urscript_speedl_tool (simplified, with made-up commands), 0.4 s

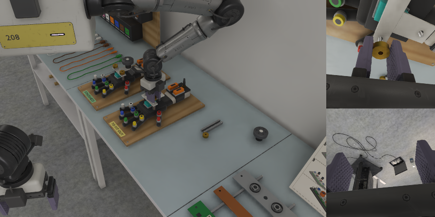R -295 622 386, 0 100 0, 99 0 12, 94. L -43 845 1017, 0 100 0, 68 0 74, 24. Base. Camera 958, 0 67 74, 100 1 0

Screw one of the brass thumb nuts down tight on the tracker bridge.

right: speedl(in_tool([0.000, 0.000, 0.000, 0.00, 0.00, 0.00]), a=5)
right: rq_move(0)
left: speedl(in_tool([-0.001, -0.001, 0.010, 0.00, 0.00, 0.00]), a=5)
left: rq_move(255)
set_base([0.000, 0.000, 0.000])
